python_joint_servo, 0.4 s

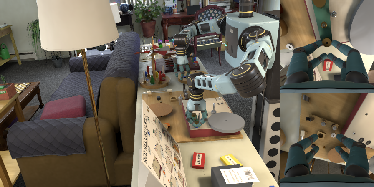R joints 62 64 -73 134 -105 92 138, 341 -199 182, 0 0 -100, -35 94 0, 45, tips 18 -30 131, 19 31 131, -19 30 131, -19 -31 131. L joints 71 66 -102 131 -115 74 -120, 325 213 96, 0 0 -100, -99 16 0, 21, tips 19 18 131, 19 -20 131, -19 -7 127, -19 8 127. Torso joints 754. Base. Camera 513 1294 772, 5 -91 -42, -100 -2 -10
right.servo_j([1.075, 1.118, -1.282, 2.347, -1.836, 1.605, 2.408])
right.gripper.move(0.045)
right.move_thumb(0.018, -0.030, 0.131)
right.move_index(0.019, 0.031, 0.131)
right.move_middle(-0.019, 0.030, 0.131)
right.move_ring(-0.019, -0.031, 0.131)
left.servo_j([1.244, 1.150, -1.775, 2.286, -2.013, 1.290, -2.094])
left.gripper.move(0.021)
left.move_thumb(0.019, 0.018, 0.131)
left.move_index(0.019, -0.020, 0.131)
left.move_middle(-0.019, -0.007, 0.127)
left.move_ring(-0.019, 0.008, 0.127)
torso.move(0.754)
base.move(0.000, 0.000, 0.000)

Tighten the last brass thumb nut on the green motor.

right.servo_j([1.077, 1.118, -1.281, 2.346, -1.834, 1.606, 2.408])
right.move_index(0.019, 0.030, 0.131)
right.move_ring(-0.019, -0.030, 0.131)
left.servo_j([1.180, 1.162, -1.736, 2.343, -2.058, 1.314, -1.053])
left.gripper.move(0.025)
left.move_thumb(0.019, 0.021, 0.130)
left.move_index(0.019, -0.021, 0.130)
left.move_middle(-0.019, -0.017, 0.130)
left.move_ring(-0.019, 0.017, 0.129)
torso.move(0.753)
